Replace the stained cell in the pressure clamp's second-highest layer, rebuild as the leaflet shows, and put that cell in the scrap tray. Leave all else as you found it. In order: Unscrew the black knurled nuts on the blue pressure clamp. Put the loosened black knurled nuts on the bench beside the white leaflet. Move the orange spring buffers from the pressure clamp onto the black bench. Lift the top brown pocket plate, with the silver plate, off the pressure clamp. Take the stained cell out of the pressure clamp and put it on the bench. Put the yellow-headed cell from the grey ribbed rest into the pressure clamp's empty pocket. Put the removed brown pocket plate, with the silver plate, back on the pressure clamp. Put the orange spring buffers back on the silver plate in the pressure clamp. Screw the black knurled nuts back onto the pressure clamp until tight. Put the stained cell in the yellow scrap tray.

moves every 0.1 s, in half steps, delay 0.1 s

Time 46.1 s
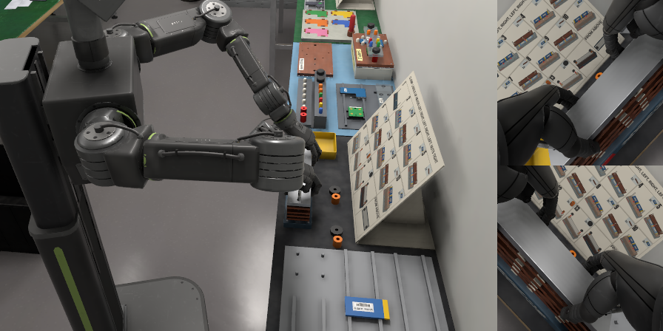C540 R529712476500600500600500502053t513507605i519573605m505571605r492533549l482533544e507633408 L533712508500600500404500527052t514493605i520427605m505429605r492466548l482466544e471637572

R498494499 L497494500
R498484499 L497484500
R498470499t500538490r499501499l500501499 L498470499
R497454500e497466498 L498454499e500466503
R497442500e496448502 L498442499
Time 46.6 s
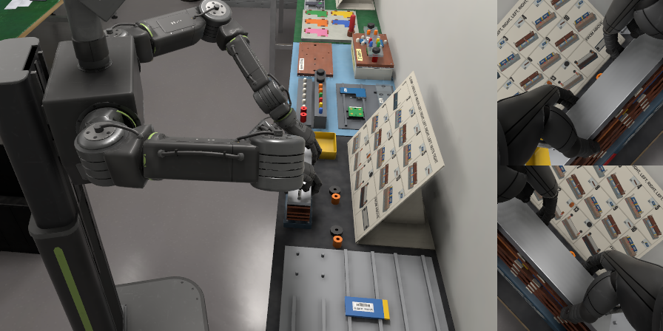C540 R529711476500600500600500502053t513507605i520573605m505571605r492535547l482535543e507632407 L533711509500600500404500527052t514493605i520427605m505429605r492465548l482465544e471636572

R497434500e494436501 L497432498
R496432499e492436501 L496432499
R497436498e491446495 L497436498500500500500t501461489r500499499l500499499
R498446499e490450500 L498446499
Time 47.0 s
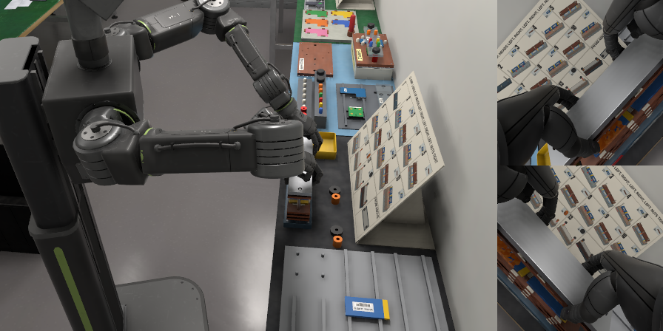C540 R529702476500600500600500502053t513507605i519573605m505571605r491535547l482535543e506624407 L533702509500600500404500527052t514493605i520427605m505429605r492465548l482465544e470629573

R498462499e493466499 L498462499
Re496478499
hold
R497496500500498500500
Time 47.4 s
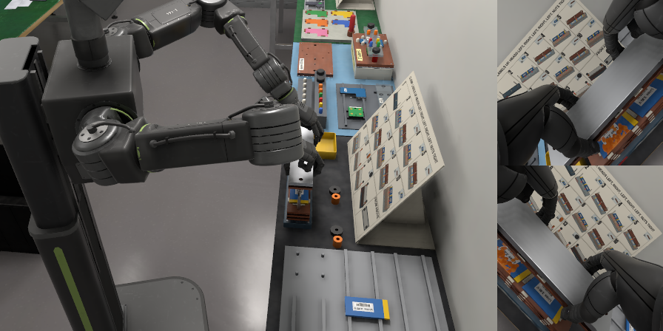C540 R529695476500600500600500502053t513507605i519573605m505571605r491535547l482535543e505617407 L533695508500600500404500527052t513493605i520427605m505429605r492464547l482464543e469625573

hold
hold
R506496487 L506496487
R517496473 L517496473
R536494449 L534496448
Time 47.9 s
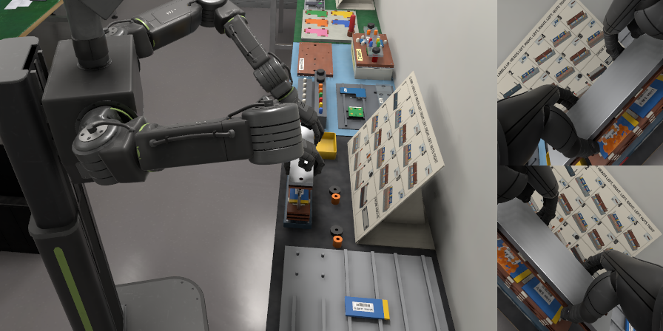C540 R529695475500600500600500502053t513507605i519573605m505571605r491535547l482535543e505617407 L533695508500600500404500527052t513493605i520427605m505429605r492464547l482464543e469625573

R552494426t499538490r500501500e484500436 L550494428
R565494409e477494423 L567492407
R574496398e474500420 L574494398
R577508395e475524419 L576508392
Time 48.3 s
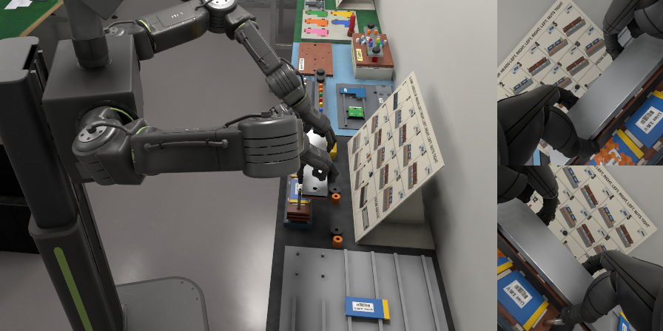C540 R538695465500600500600500503053t513507605i519573605m505571605r491536547l482535543e503617398 L542695497499600500404499527052t513493605i520427605m505429605r492464547l482464543e476626564

R573526399e477544420 L573526399
R557560420e490560451 L555560421
R535592446e502568481 L535592446
R517610473e510568503 L517610473
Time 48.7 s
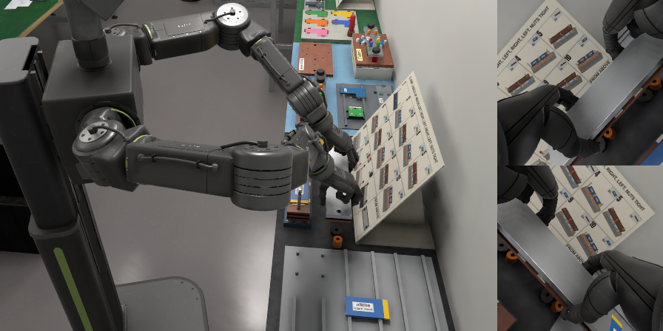C540 R549700450499600500600501502053t513507605i519573605m505571605r491536547l482535543e499622386 L553700482499600500404499527052t513493605i520427605m505429605r492464547l482464543e485630547

R505612491e513576513 L505612491t500461489
R497592500 L498592499
R496570502 L496570502
R494546501e502544504 L496546502
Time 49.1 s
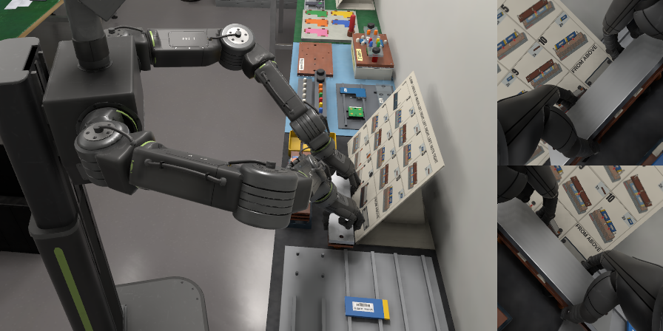C540 R551717447499600500600501502053t512507605i519573605m505571605r491536547l482535543e501632386 L555717480499600500404499527052t513493605i520427605m505429605r492464547l482464543e487641540

R496530502 L496530502
R496516502 L496516502
R496506502
hold
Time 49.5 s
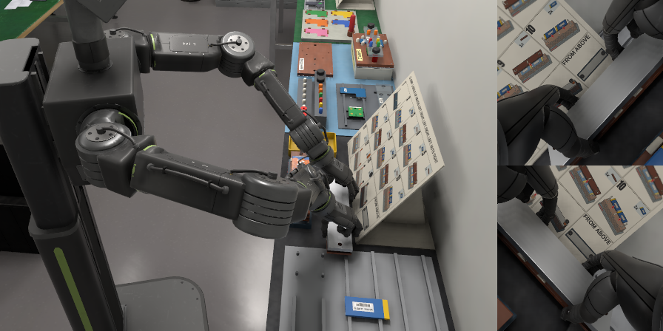C540 R551722447500600500600500502053t513507605i519573605m505571605r491536547l482535543e501638387 L555722480499600500404499527052t513493605i520427605m505429605r492464547l482464543e487646539

Rt498538490m501481495
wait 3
R496498502500500500500t498529495i500484499m500485497 L497498500t499470494i499517499m501515497
Rt499510499i500495500m500495499 Lt499489499i500506500m500505499
Rt500499500i500501500m500501500 Lt500501500i500499500m500499500
R498496503500496500500t500499500i500501500m500501500 L496496502500500500500t500501500i500498500
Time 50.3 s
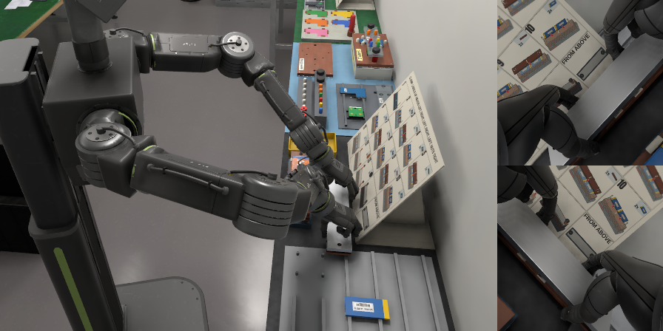C540 R550722447500600500600500502054t512506605i520573605m506571605r491536547l482535543e501639387 L555722480500600500404500527053t513494604i520427605m505429605r492464547l482464543e487647539

R499486502t500499500i500502500m500502500 L496482502t500501500i500498500m500498500
R497470500500498500500t500499500i500502500m500502500 L496462502t500501500i500498500m500498500
R494448501t500495499i500505500m500505500r500499501l500499501 L493432502t500505500i500495500m500494500r500501501l500501501
R490434502t500490499i500509500m500509500 L486412504t500509499i500490500m500490500r500502503l501502502
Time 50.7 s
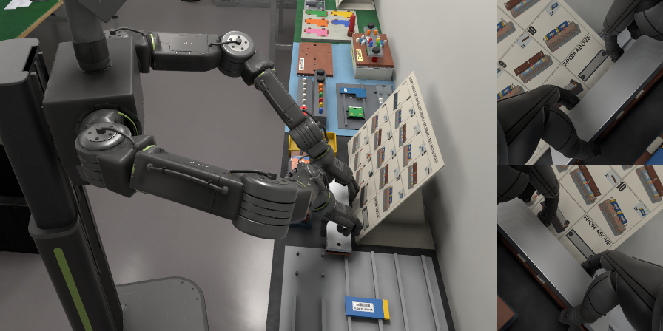C540 R550721447500600500600500503059t513504605i520576605m506573605r491536547l482535543e501638387 L555720480500600500404500527058t513496604i520425605m505427605r492464547l482464543e487645539

R485436503t500493500i500507500m500506500r500498505l500498504 L482412503t500506500i500493500m500493500r500501505l501503504e497444526
R479450504t500497501i500502500r500499504e493470487 L479426504i500498500m500497500l501501504
R482468503t500501501i500498500l501499505e497480495 L482452503t500499500i500503500r500500502l500501503
R488482503t500502500i500497500r500501503e500486503 L489474501i500503500m500501500r500500503l500501502
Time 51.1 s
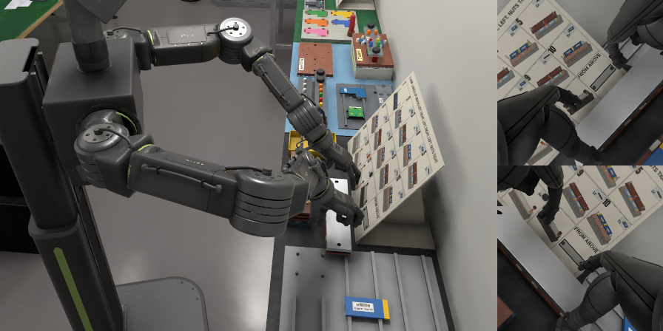C540 R549712448500600500600500503074t513496604i520584605m506581605r492534551l481533546e499633384 L553708480500600500404500527074t513504604i520416605m505418605r492466551l482467546e487637543

Rr500501503l501500503 Ll500500501
Lr500500503l500500501
Rr500500502 Ll500500501
Ll500500502
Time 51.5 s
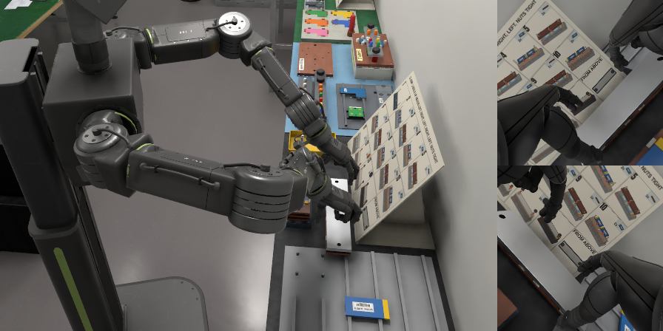C540 R547710448500600500600500503071t513498604i520580606m506581605r492535554l482533549e499631384 L552705480500600500404500527070t513502604i520419605m505419605r492466554l482467548e486635544

Rr500499501
hold
L498498503
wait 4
Lt500501501i499499500m500505500
Lt500504501i497496500m499522493
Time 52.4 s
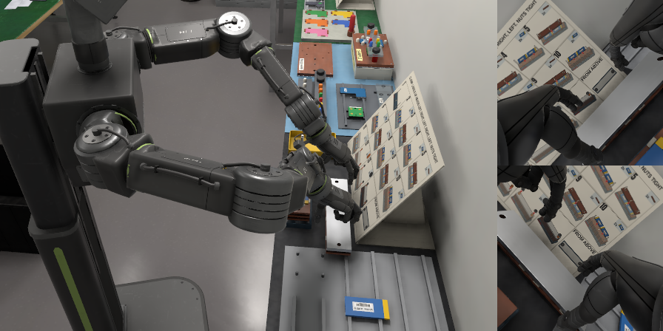C540 R547710448500600500600500503071t513498604i520580606m506581605r492534555l482533550e499631384 L551705481500600500404500527070t513502604i520420605m505419605r492466555l482467550e486635545

Lt499506500i494493499m499540475
Lt500506498i494493498m500537462
Lt500505499
hold
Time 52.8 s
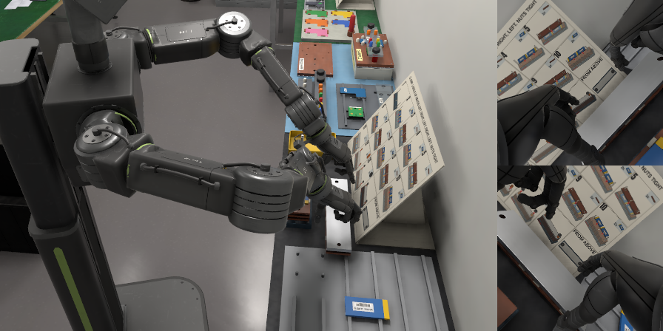C540 R547710448500600500600500503071t513498604i520580606m506581605r492534555l482533550e499631384 L551705481500600500404500527059t513508604i514412604m504461576r492466555l482467550e486635545

Lm501502494
Lm500500495
Lm500500496
hold
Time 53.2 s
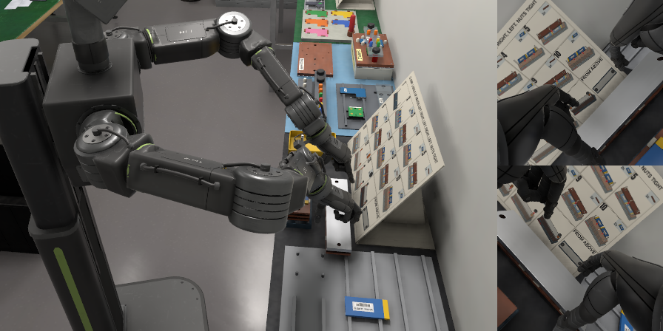C540 R547710448500600500600500503071t513498604i520580606m506581605r492534555l482533550e499631384 L551705481500600500404500527059t513511603i513414605m505464564r492466555l482467550e486635545

Rt500499500i499502500m499494499
Rt500497500i497505500m498474491
Rt500494500i494507499m499463476
Rt500493499i494506498m500465465
Ri498503499m499480468
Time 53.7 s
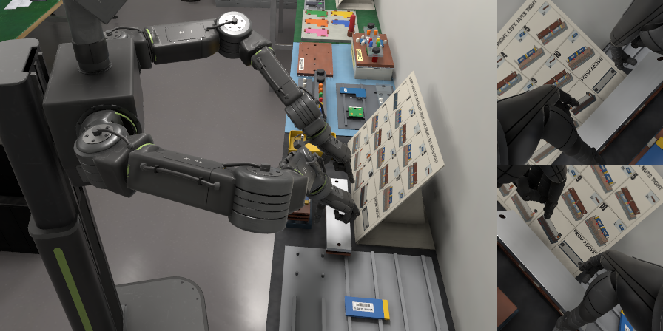C540 R547710448500600500600500503064t513495604i517586605m506556596r492534555l482533550e499631384 L551705481500600500404500527059t513511603i513414605m505464562r492466555l482467550e486635545

Rm500491482
Ri498503499m501497494
Rm501499496
hold
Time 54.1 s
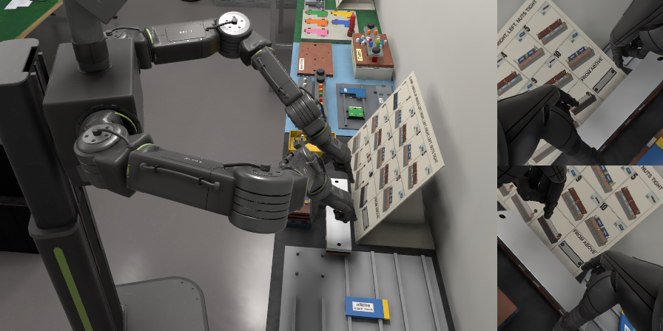C540 R547710448500600500600500503061t512490603i514588604m505537566r492534555l482533550e499631384 L551705481500600500404500527059t513511603i513414605m505464562r492466555l482467550e486635545

R498498499t500503501i499496501m500500497 L493498505t500492501i500504500
R499498492500494500500t500508501i499491500 L483498517500498500500t500488498i499509494
R501498483500486500500t500511497i500489496 L468498533500494500500t500485492i500511491
R502498468500474500500t500512492i500488490 L444500557500488500500i500508488
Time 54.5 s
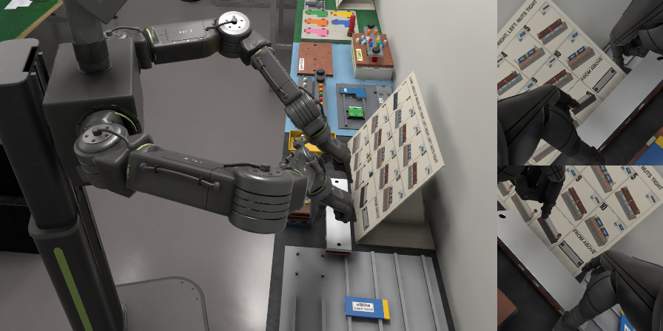C540 R547710447500600500600500503055t513492604i512584605m505536563r492534555l482533550e499631383 L551705481500600500404500527050t513504604i513419606m505464562r492466555l482467550e486635545

R504498457500464500500i500496494 L425500578500484500500t500497494i500501494
R504498447500456500500i500497494 L412500591500482500500t500499499i500501500
R506498441500452500500t500504499i500497500e459508439 L412500591500482500500t500491498i501509499m500500499r500500499l500500499e452488589
R506498438501450498500t500500499i500500499e458514441 L428506573500484500500t500498499i500502500m501500500r500500501l501500500e459494567
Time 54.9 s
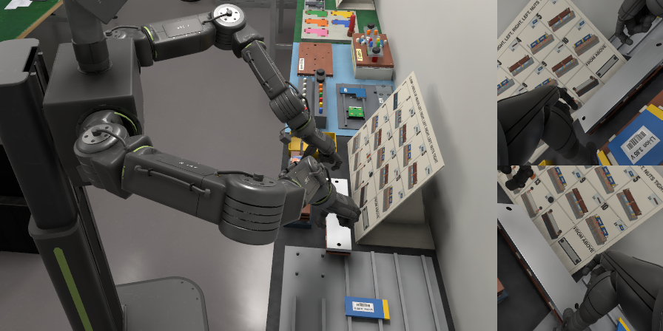C540 R548710442499600500598501520038t513505597i512574597m505536563r492534555l482533550e495631377 L542705491500600500402500520037t513495596i513427596m505464562r492466555l482467550e481634557

R507500437501450498500t500505499i500496500m500500499e457514445 L449510551500488503500t500490498i501509498m500500499r500500499l500500499
R507500434501450498500t501513498i502488498m500500497r500500498l500500498e459512452 L469512529t501484497i502515496m500500497r500500497l501500498
R508500435500450500500t502521496i503479495e464508461 Lt501480495i502519493r500500497
R508498435500448500500t500496499i500505499m500500499r500500499l500500499e469510468 Lt500507498i499493498m500500499r499500500l501500500
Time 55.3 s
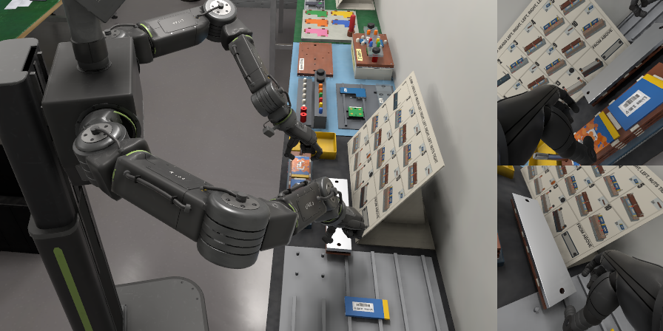C540 R549710432499600500589501545030t513510596i513568596m505536562r492534555l482533549e488632367 L532706501500600500401500513021t513485594i514438595m505463561r492466554l482467549e476633566

R509498438500448500500t499489499m500500502r500500502l500500501e473514473 L498500503500500500500t499515499i498483501m500500503r500500502l500500502
R509496438501448498500i498515501r500500502 Lt499518501i498482503m500500502
R509496438501448498500 Lm500500502r500500502
R507496437501448498500l500500501 Lt500503501
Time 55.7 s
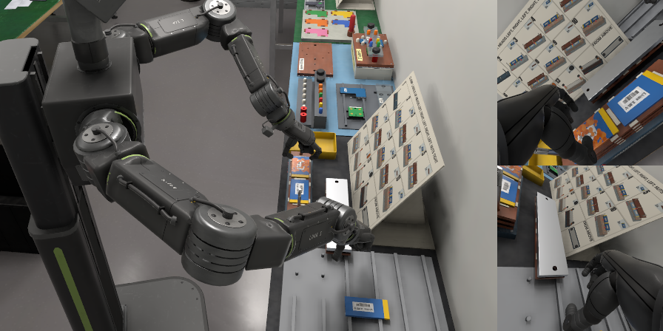C540 R551710422499600499574501568034t513508594i513571595m505536562r492534555l482533549e483634362 L532706502499600500401499512031t513490592i513430593m505464561r492466554l482467550e475633567

R509496438501448498500
R506496438501448498500
R507498439501448498500
R506500438501448498500
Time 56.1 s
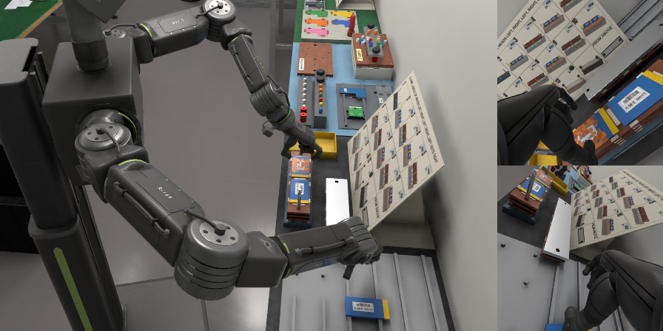C540 R553710412499600500553501585036t512506594i513573595m505536562r492534556l482533550e481639360 L532706502500600500401500512035t513493593i513428594m505464562r492466556l482467550e475633567

R507504439501448498500
R506514441500450500500
R506528448500456500500
R502540463500468500500
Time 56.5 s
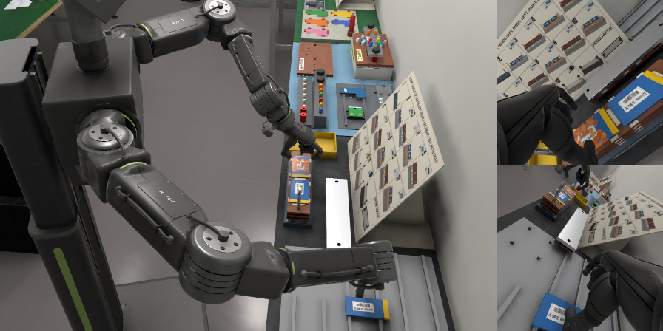C540 R554711402500600500527500596036t512506594i513573595m505536562r492534556l482533550e482643362 L532706502500600500401500512035t513493593i513428594m505464562r492466556l482467550e475633567

R499542479500480500500
R498530490e519512521
R498514499498496499500e513504513
hold
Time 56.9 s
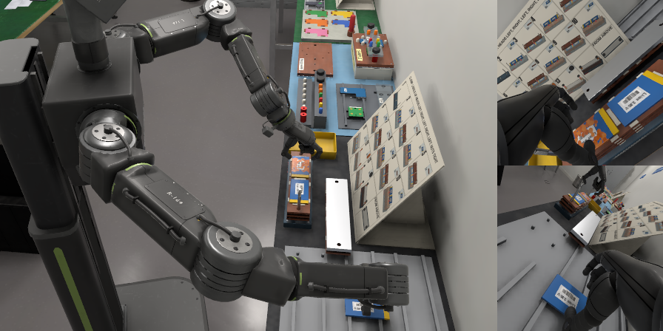C540 R555717397499600501513499599036t512506594i513573595m505536562r492534556l482533550e486647366 L532706502500600500401499512035t513493593i513428594m505464562r492466556l482467550e475633567

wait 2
R497498500
hold
R497502500 L497502500
R499512502 L497514500
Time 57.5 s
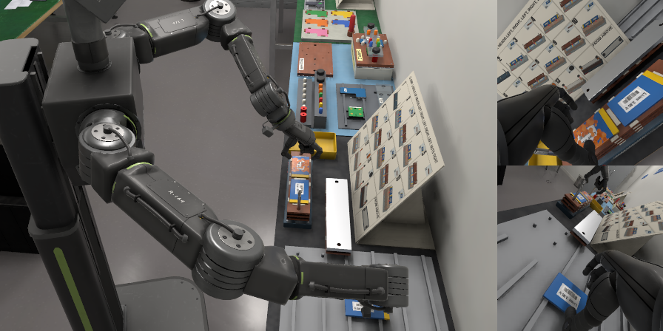C540 R555718397500600500513500599036t512506594i513573595m505536562r492534556l482533550e486647366 L532706502500600500401499512035t513493593i513428594m505464562r492466556l482467550e475633567

R499524502 L497526500
R499534502 L497538500
R499538502 L499542502
R499534502 L496538502
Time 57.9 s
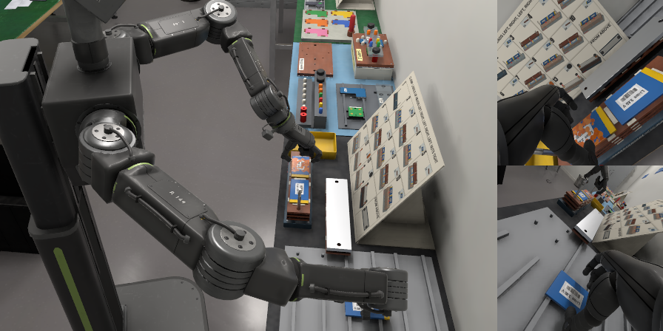C540 R555721397500600500513500599036t512506594i513573595m505536562r492534556l482533550e487648367 L532710501499600500401499512035t513493593i513428594m505464562r492466556l482467550e476635566

R497528500 L496530502
R496520502 L496522502
R496514502 L499516502
hold
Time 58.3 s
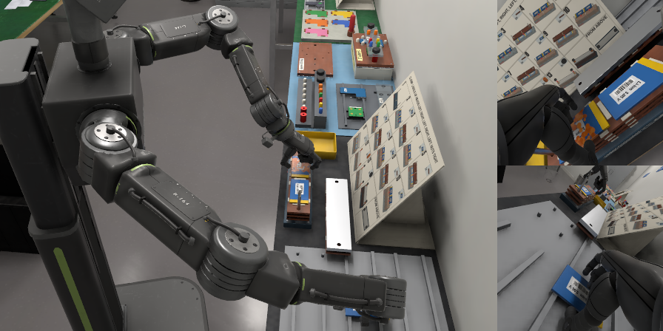C540 R555726397500600500513500599036t512506594i513573595m505536562r492534556l482533550e488651369 L532715501499600500401499512035t513493593i513428594m505464562r492466556l482467550e476639566

hold
L497500500
hold
hold
hold
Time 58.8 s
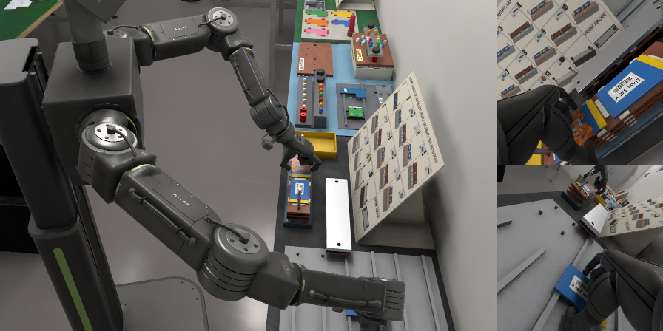C540 R555727397500600500513500599036t512506594i513573595m505536562r492534556l482533550e488652369 L532716501499600500401499512035t513493593i513428594m505464562r492466556l482467550e476640565

hold
hold
hold
R498496503
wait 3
Rt500503498i500496497 Lt500495497i500504497
Rt501509497i501490497 Lt501490497i501509497
Rt501507499i500499500 Lt500496499i500502500
Rt500504499i500497499m500500499r500500499l501500499 Lt500494499i501505499m500500499r500500498l500500499
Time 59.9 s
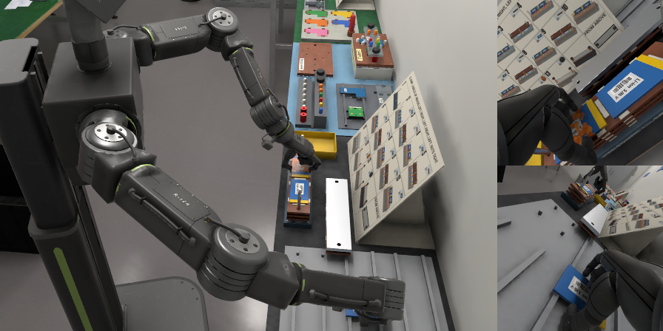C540 R555727397500600500513500599029t513510592i513567592m505536562r492534556l482533550e488652369 L532716501500600500401500512027t513488591i513433591m505464562r492466556l482467550e476640565

Rt500507500i501492498m500500497r500500497l501500498 Lt500496499m500500498l500500498
Rt500510498i502486495 Lt501495498i501505498r500500497
Ri502488497m500500497l500500498 Li500506499m500500498
Rt500508497i501492497m500500497r500500498l500500498 Lt500494499m500500498r500499498l500499498
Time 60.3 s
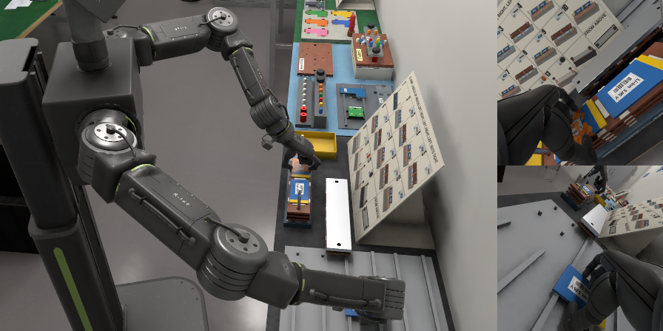C540 R555727397500600500513500599027t513512592i513566592m505537560r492534553l482533548e488652369 L532716501500600500401500512027t513488591i513433591m505464560r492466553l482467548e476640566

Ri501493498r500500498 Lt500493499i501507499m500500498
Rt500507498m500500497r500500498l500500498 Li501508498m500500498r500499498
R497498500i501492498r500500498
R497494500 L499496502t500491498i501509498m500500498r500500498l500499498
R497486500 L499488502
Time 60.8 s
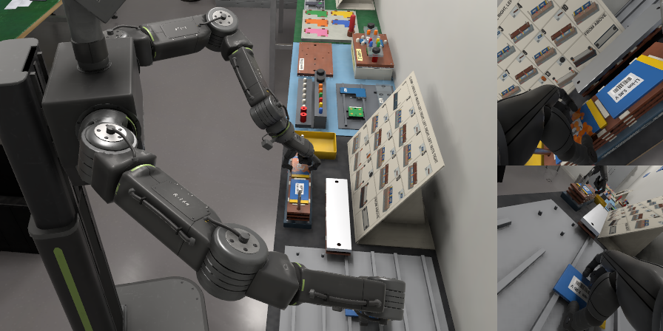C540 R555727397500600500513500599027t513512591i513567591m505537556r492534551l482533546e488652369 L532716501500600500401500512027t513487591i513433591m505463558r492465551l482466546e476640566

R499472502t501509498i502489497m500501499r500501499l500501499 L499474502t500489497i501511497m500500498r500499498
R499462502t501510498 L496462502
R498456503t501511498i502488497r500501499 L496458502t501488497i502512496m500499498l501500499e499472504
R496460502t500512497m500500499r500501499l500501499e499488494 L496462502e499472502
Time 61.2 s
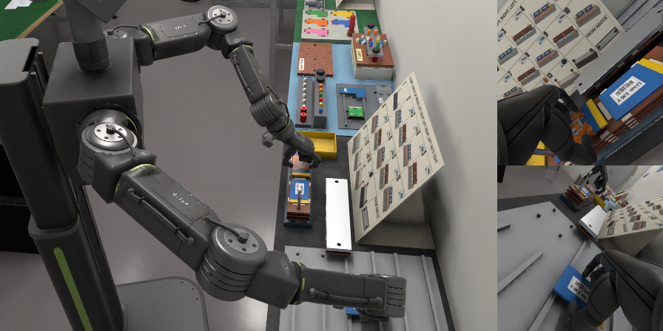C540 R555724397500600500513500599027t513512591i514566592m505537555r492534549l482534545e487650368 L532713501500600500401500512026t514487591i513433592m505463556r492464549l482465545e476639566

Rt500513497i501487496r500501498e504484498 L499472502t500487497i502514496m500499498r500500499l500500499
hold
L499494502
hold
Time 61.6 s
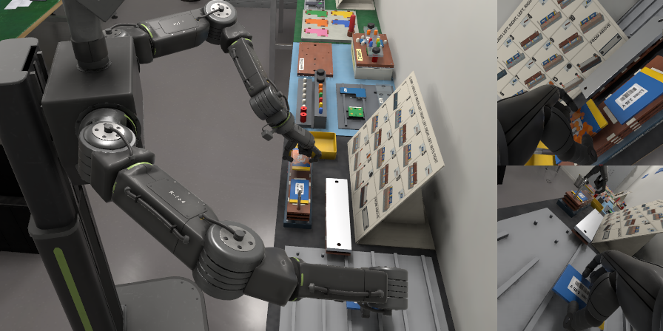C540 R555719397500600500513500599027t513512592i513566592m505537554r492535548l482535544e487648367 L532709501500600500401500512027t514487591i513433592m505462554r492464548l482465544e475635567

hold
R496496502m500501499r499501499l500500499
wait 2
L514498498
L534496499
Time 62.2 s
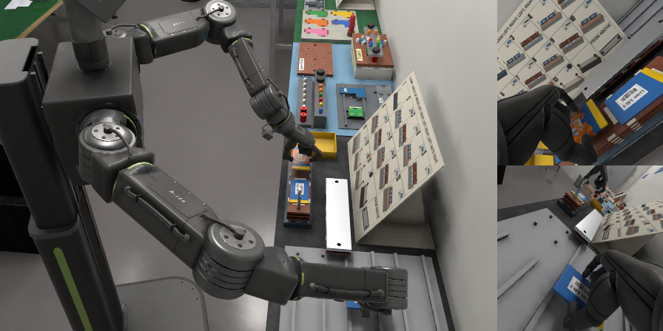C540 R555719397500600500513500599028t513512592i513566592m505538553r491536547l481535543e487647367 L532709501500600500401500512027t513487591i513433592m505462553r492464548l481465544e475635567

L567494500
L596498505e528502456
L615512520e531510448
L615534536500502497500
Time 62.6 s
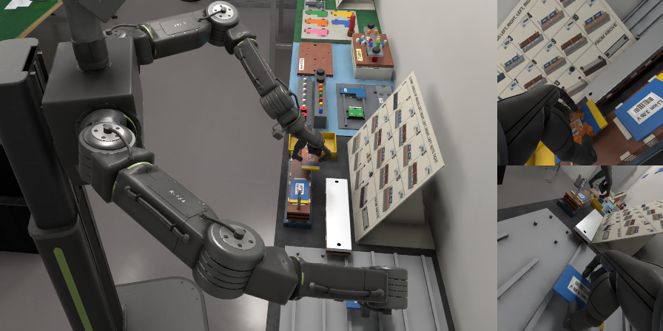C540 R555719397500600500513500599028t513512592i513566592m505538553r491536547l481535543e487647367 L540708501499600500401499512027t513487591i513433592m505462553r492464548l481465544e478635563

L588568534500502497500
L553594527
L523596516
L507582508
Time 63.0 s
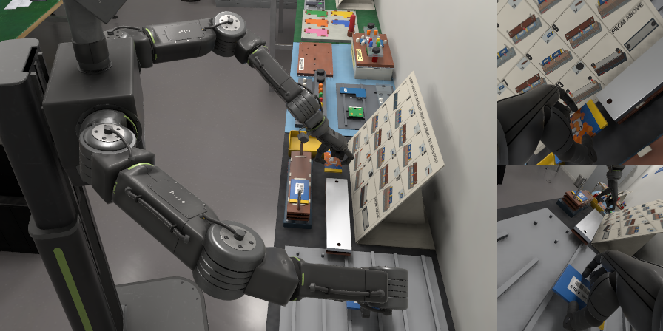C540 R555719397500600500513500599028t513512592i513566592m505538553r491536547l481535543e486647366 L556717506499600500401499513027t513487591i513433592m505462553r492464548l481465544e482641556

L499558504e503538480
L496540502e502524484
L496522502
hold
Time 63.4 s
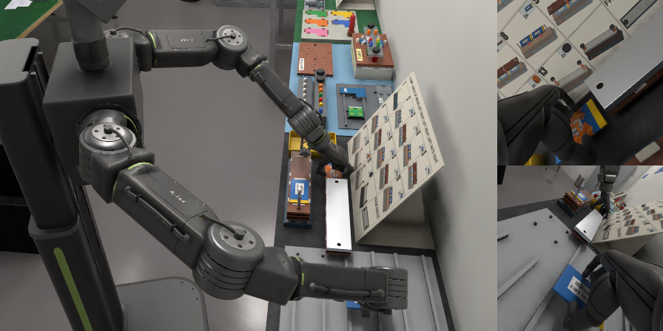C540 R555719397500600500513500599028t513512592i513566592m505538553r491536547l481535543e486647366 L557728507499600500401499513027t513487591i513433592m505462553r492464548l481465544e482648553

hold
hold
R499482504498504499500 Lt500490497i502510497r500500499
R498462509497510500500 L499500502500502500500t500497499i501504499
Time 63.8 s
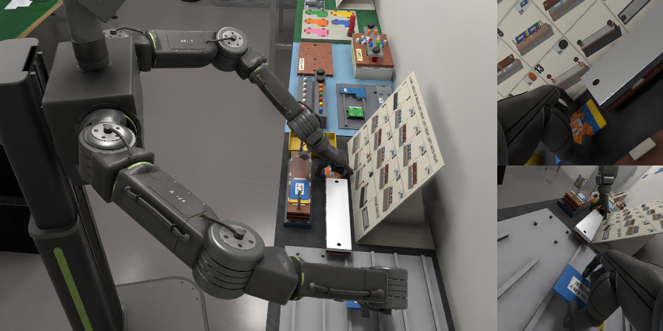C540 R555719397500600500513500599028t513512592i513566592m505538553r491536547l481535543e486647367 L557729506500600500401500513027t513487591i513433592m505462553r492464548l481465544e482649552

R496430515498522499500 L499500502500500500500t500501500i500499500r500500501
R493406522500532500500 L497498500t499502500r500500501
R490392538500542500500 L497488500i499497500
R486392556502546501500 L496472502t500503501i500496501
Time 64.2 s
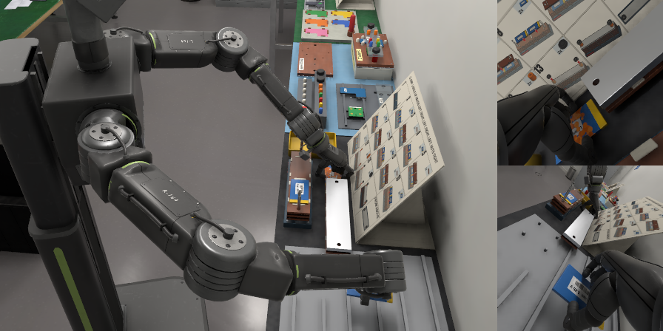C540 R555709399500600499524501597028t513512592i513566592m505538553r491536547l481535543e483643363 L557729506500600500401499513029t513489591i513432592m505462553r492464548l481465543e482649552

R483406573500548500500 L498440503t500504503i500496503m500501502r500500501l500500501
R479422591502550501500 L498414506t500504502m500500505r500502503l500501503
R475444608502550501500e500458500 L498392524m500500505r500502503e494432533
R473462624503550500500 L501388550m500500505r500502503l501502503
